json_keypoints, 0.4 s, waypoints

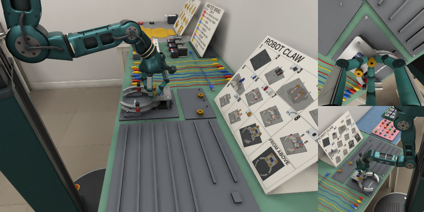R 329 -47 68, 0 0 -100, -97 26 0, 22, tips 0 -18 151, 18 10 152, -16 9 152. Base. Camera 17 -581 446, 43 69 -58, 84 -54 -2
{"arm": {"points": [329.2, -46.4, 188.5, 348.9, -52.3, 68.4, 308.5, -41.3, 68.5], "thumb": [0.0, -18.3, 151.5], "index": [18.1, 10.4, 152.3], "middle": [-16.1, 9.3, 151.7]}, "base": [0.0, 0.0, 0.000]}

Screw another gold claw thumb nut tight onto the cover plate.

{"arm": {"points": [329.1, -46.7, 187.8, 336.6, -56.2, 67.8, 320.8, -37.1, 67.8], "thumb": [0.0, -6.3, 145.5], "index": [0.5, 0.1, 143.1], "middle": [-2.0, 0.6, 143.2]}}
